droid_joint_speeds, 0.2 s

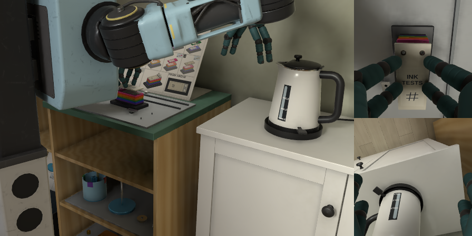R joints 111 36 -95 86 -74 98 141, 507 -161 260, 0 0 -100, 0 100 0, 112, tips 19 -66 131, 19 66 131, -19 66 131, -19 -66 131. L joints 102 74 -109 118 -92 81 56, 413 303 92, 1 0 -100, 98 21 1, 23, tips 19 19 130, 19 -20 130, -19 -20 130, -19 19 130. Torso joints 661. Base. Camera -339 -850 463, 62 71 -35, 76 -65 2

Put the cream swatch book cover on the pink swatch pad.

[0.00, 0.00, 0.00, 0.00, 0.00, 0.00, 0.00, 0.00, 0.000, 0.000, 0.000, 0.000, 0.000, 0.000, 0.000, 0.000, 0.000, 0.000, 0.000, 0.000, 0.03, -0.03, -0.14, -0.02, -0.04, -0.11, 0.01, 0.92, 0.000, 0.000, 0.000, 0.000, 0.000, 0.000, 0.000, 0.000, 0.000, 0.000, 0.000, 0.000, -0.002, 0.000, 0.000, 0.00]
